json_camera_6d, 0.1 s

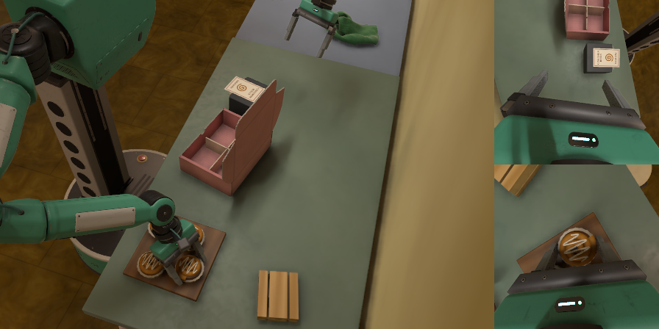R -145 264 1153, 31 79 53, -66 58 -47, 75. L 172 -362 1371, -36 82 44, -77 -53 36, 110. Base. Camera 1113, 4 -61 -79
{"right": {"position": [-0.145, 0.264, 1.153], "rotation": [0.680, 0.200, -0.706, -0.662, 0.580, -0.474], "gripper": 0.075}, "left": {"position": [0.172, -0.362, 1.371], "rotation": [-0.530, 0.203, -0.824, -0.766, -0.531, 0.362], "gripper": 0.110}, "base": [0.000, 0.000, 0.000]}

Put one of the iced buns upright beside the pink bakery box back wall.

{"right": {"position": [-0.145, 0.264, 1.153], "rotation": [0.681, 0.199, -0.705, -0.661, 0.581, -0.475], "gripper": 0.072}, "left": {"position": [0.172, -0.362, 1.372], "rotation": [-0.529, 0.202, -0.824, -0.766, -0.531, 0.362], "gripper": 0.110}, "base": [0.000, 0.000, 0.000]}
